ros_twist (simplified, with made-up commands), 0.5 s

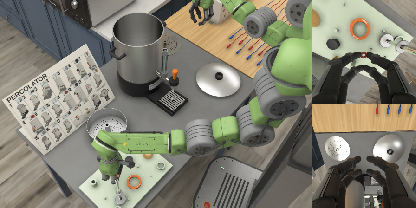R 494 -368 270, 0 0 -100, -97 26 0, 12, tips 19 -14 146, 18 14 147, -18 14 147, -18 -14 146. L 510 420 80, 0 0 -100, -23 97 0, 10, tips 19 12 146, 18 -14 145, -18 -7 146, -18 4 146. Base. Camera 137 813 1256, 26 -53 -81, -89 -45 1

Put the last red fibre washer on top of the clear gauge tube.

right_twist: {linear: {x: 0.000, y: -0.001, z: 0.000}, angular: {x: 0.00, y: 0.00, z: 0.00}}
right_gripper: {position: 0.012}
right_thumb: {thumb_x: 0.000, thumb_y: 0.000, thumb_z: 0.000}
right_index: {index_x: 0.000, index_y: 0.000, index_z: 0.000}
right_middle: {middle_x: 0.000, middle_y: 0.000, middle_z: 0.000}
right_ring: {ring_x: 0.000, ring_y: 0.000, ring_z: 0.000}
left_twist: {linear: {x: 0.007, y: -0.187, z: 0.129}, angular: {x: 0.00, y: 0.00, z: 0.62}}
left_gripper: {position: 0.000}
left_thumb: {thumb_x: 0.000, thumb_y: 0.000, thumb_z: 0.000}
left_index: {index_x: 0.000, index_y: 0.000, index_z: 0.000}
left_middle: {middle_x: 0.000, middle_y: 0.000, middle_z: 0.000}
left_ring: {ring_x: 0.000, ring_y: 0.000, ring_z: 0.000}
cmd_vel: {linear: {x: 0.000, y: 0.000}, angular: {z: 0.000}}
